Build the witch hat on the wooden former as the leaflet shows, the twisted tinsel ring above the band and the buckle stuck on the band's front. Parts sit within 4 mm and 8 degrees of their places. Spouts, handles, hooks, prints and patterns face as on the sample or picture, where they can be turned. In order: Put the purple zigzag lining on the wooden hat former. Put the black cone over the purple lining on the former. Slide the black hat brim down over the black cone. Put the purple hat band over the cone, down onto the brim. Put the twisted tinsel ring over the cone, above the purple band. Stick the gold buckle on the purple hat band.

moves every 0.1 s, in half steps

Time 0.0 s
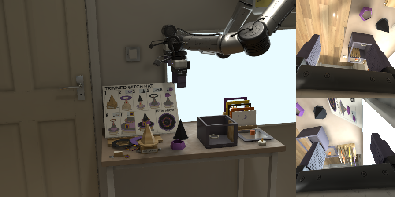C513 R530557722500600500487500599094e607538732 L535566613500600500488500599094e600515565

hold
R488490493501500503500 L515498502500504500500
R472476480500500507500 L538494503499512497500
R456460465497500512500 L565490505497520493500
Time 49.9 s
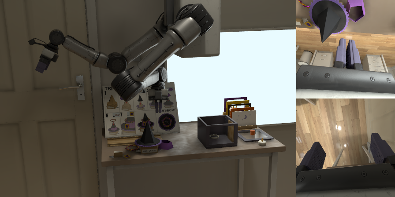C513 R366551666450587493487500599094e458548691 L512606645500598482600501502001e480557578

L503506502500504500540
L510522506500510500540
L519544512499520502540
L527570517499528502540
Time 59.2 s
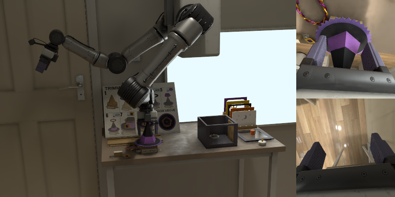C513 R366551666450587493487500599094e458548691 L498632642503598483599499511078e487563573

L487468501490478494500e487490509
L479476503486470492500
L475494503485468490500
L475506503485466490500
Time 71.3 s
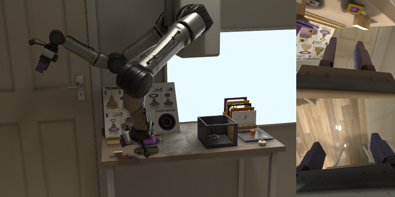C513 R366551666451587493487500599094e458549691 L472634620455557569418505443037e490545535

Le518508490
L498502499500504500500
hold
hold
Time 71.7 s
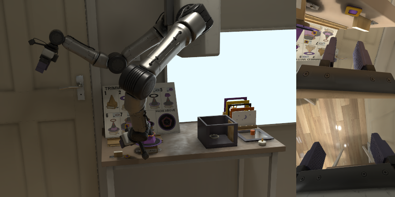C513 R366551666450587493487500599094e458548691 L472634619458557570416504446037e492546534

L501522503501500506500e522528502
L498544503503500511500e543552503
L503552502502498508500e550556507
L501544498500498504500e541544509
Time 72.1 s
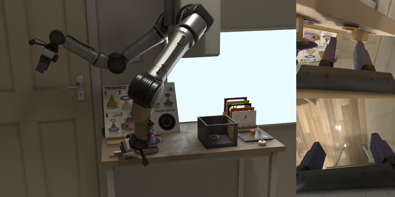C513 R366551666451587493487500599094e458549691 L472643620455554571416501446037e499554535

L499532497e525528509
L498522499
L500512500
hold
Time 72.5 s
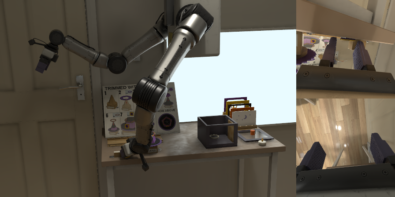C513 R366551666450587493487500599094e458548691 L472647620454554570416500446037e502558537

hold
L501498503500500500495
hold
L500500500
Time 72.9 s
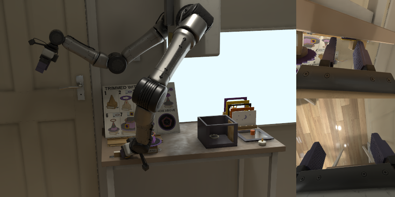C513 R366551666450587493487500599094e458548691 L472647620454554570416500446037e502558537

hold
hold
L500500500500500500495
hold
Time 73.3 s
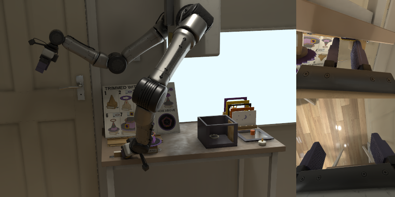C513 R366551666450587493487500599094e458548691 L472647620454554570416500446027e502558537

L500500500500500500495
hold
L500500500500500500495
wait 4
L500484500502496497500
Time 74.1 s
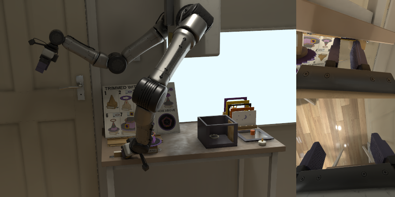C513 R366551666450587493487500599094e458548691 L472647620454554570416500445024e502558537

L503468499503490492500
L504464498504482486500
L507468497507476481500
L509470501509472478500
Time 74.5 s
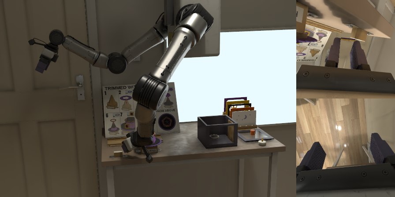C513 R366551666450587493487500599094e458548691 L473639619451557566426512434024e503555533

L510472499510472476500
L510478499508472476500
L509482496508472476500
L511488497509472478500
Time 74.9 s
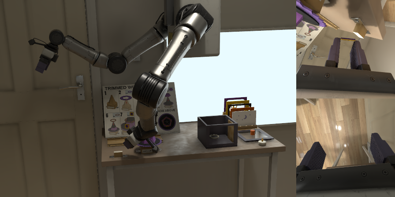C513 R366551666450587493487500599094e458548691 L475635619448562559444528422024e503553530

L511492497509470478500e499498497
L513496499508470476500
L512496500508472476500
L513498499508472476500
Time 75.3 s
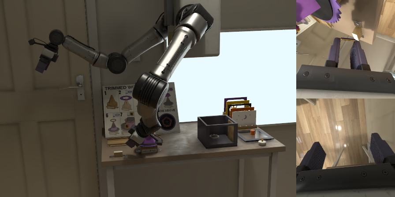C513 R366551666450587493487500599094e458549691 L478634619447567552468541414024e503553530

L515500498509472478500
L513500499509472478500
L513498499508472476500
L513498499508472476500
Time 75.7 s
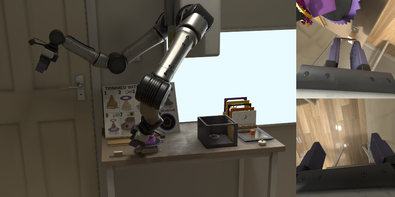C513 R366551666450587493487500599094e458549691 L481633618449573545494549413024e505554530

L513498499508472476500
L514498500509472478500
L515498498509472478500
L515498498508472476500
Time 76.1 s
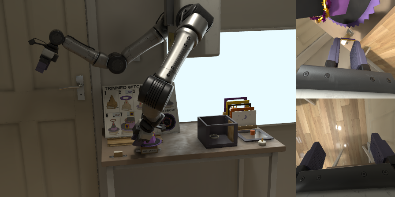C513 R366551666450587493487500599094e458549691 L484633618453579540521554418024e508556529

L513498499508472476500
L513498499508472476500
L515500498508472476500
L517500499509472478500
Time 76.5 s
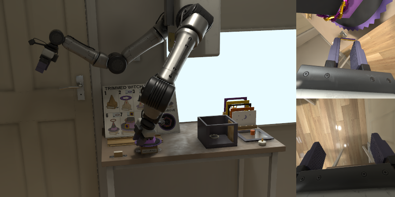C513 R366551666450587493487500599094e458549691 L487633618460584535546552428024e509557529

L514498500509472478500e506502499
L514498500508472476500e503500499
L513498501508472476500e506502499
L516498501508472476500e508504498
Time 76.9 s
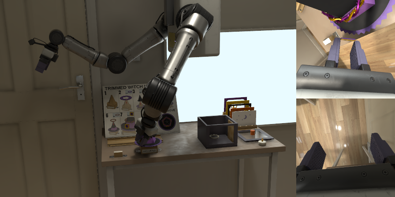C513 R366551666450587493487500599094e458548691 L490632618467588533568546444024e511557529

L517498499509470478500e509504496
L514498500509472478500e509504496
L514498500508472476500
L514498500508472476500
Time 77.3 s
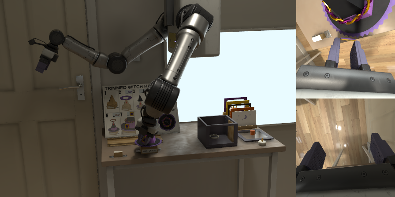C513 R366551666450587493487500599094e458549691 L493632618476591532586536463024e513558528

L516498501510472476500
L516496501510472476500
L516496501508472476500
L516498501508472476500
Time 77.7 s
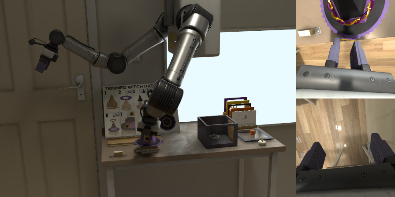C513 R366551666450587493487500599094e458549691 L497631618485593534596522484024e516559527

L513498501508472476500
L513496501509472478500
L515496502509472478500
L514498500507476481500
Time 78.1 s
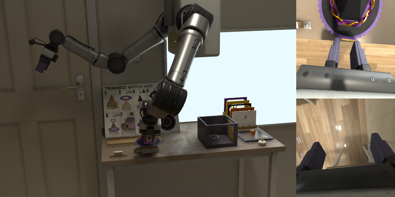C513 R366551666450587493487500599094e458549691 L500630618493592538600505506024e519559526

L510498499505482484500
L504500500503490492500
L502500501
L500500500500500500500
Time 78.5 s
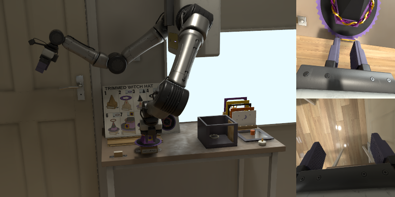C513 R366551666450587493487500599094e458549691 L501630618495592539599500512024e520560525

hold
hold
L497512512
L494524525
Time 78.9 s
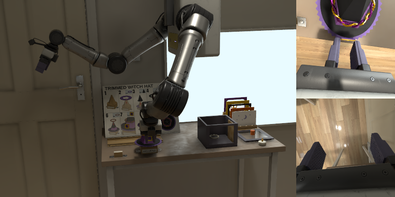C513 R366551666450587493487500599094e458549691 L500632619495592539599500512024e520560526

L494524529499500502500
L495518523
L498512515
L499506513
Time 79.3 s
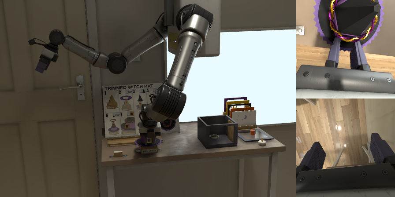C513 R366551666450587493487500599094e458549691 L499636624495592539599501512024e519564531

L498504511
L500502507
L500502504
L500502504500500500512
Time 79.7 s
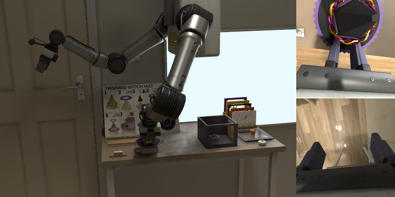C513 R366551666450587493487500599094e458549691 L499636625495592539599501512024e518565533

L499502502
L501500498
hold
hold
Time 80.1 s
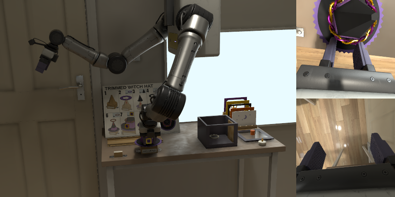C513 R366551666450587493487500599094e458549691 L500636625495592539599501512036e518565532

hold
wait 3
L498504499
L499508497500500500492
L499506497
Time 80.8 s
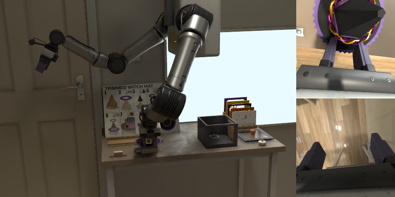C513 R366551666450587493487500599094e458549691 L499637624495592539599501512036e518565532

hold
hold
L499500502500500500492
L500500500500500500492
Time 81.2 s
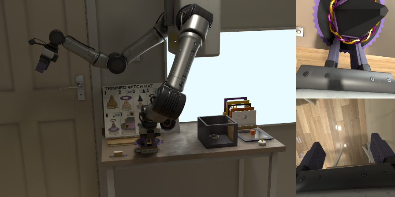C513 R366551666450587493487500599094e458549691 L499637624495592539599501512025e518565532

L500500500500500500492
hold
L500500500500500500492
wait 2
L502496501
L502492504
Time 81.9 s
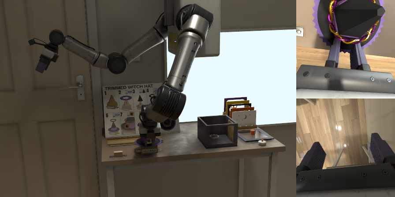C513 R366551666450587493487500599094e458549691 L500636625495592539599501512024e519565532

L501494506
L499500506
L499502509
L497502512
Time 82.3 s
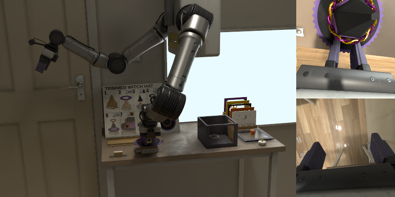C513 R366551666450587493487500599094e458549691 L500636625495592538599501512024e518565533

hold
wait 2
L498502511502500501512
L499500506
L499500502
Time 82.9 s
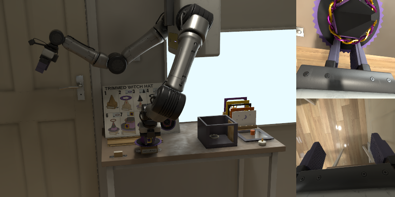C513 R366551666451587493487500599094e458549691 L500636625495592538599501512024e518565533

hold
L500500500
hold
hold
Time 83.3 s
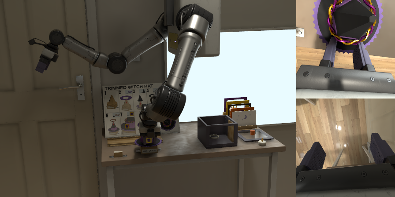C513 R366551666450587493487500599094e458549691 L500636625495592539599501512036e518565532

hold
hold
L503490480
L504478460498500499540
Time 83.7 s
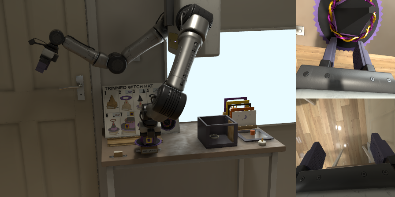C513 R366551666450587494487500599094e458549691 L500634623495592539599501512036e519564531

L504462444491500499540e500460458
L507450440483500497540
L507436436474500496540
L509430433470500495540
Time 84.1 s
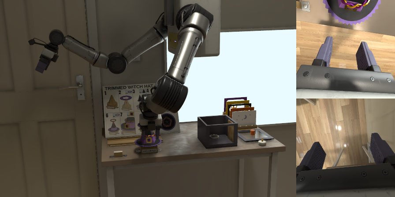C513 R366551666450587493487500599094e458548691 L501623609497597525599501512056e519555522

L509440444474500496540
L506458461480500497534
L503478480489500498500
hold
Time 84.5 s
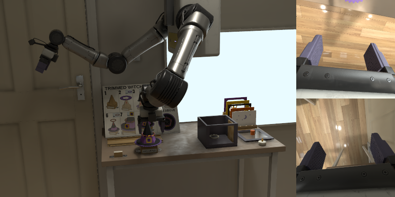C513 R366551666450587493487500599094e458548691 L502615602498599514599500512092e518550518

hold
hold
hold
hold
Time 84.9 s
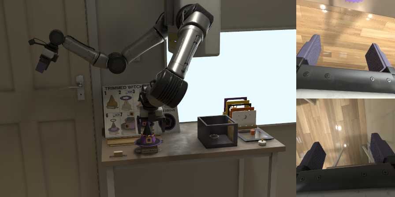C513 R366551666450587493487500599094e458548691 L502615602498599514599500512094e518550518

hold
hold
hold
hold
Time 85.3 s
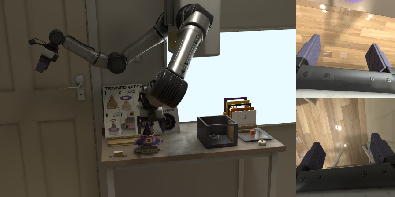C513 R366551666450587493487500599094e458548691 L502615602498599514599500512094e518550518

done
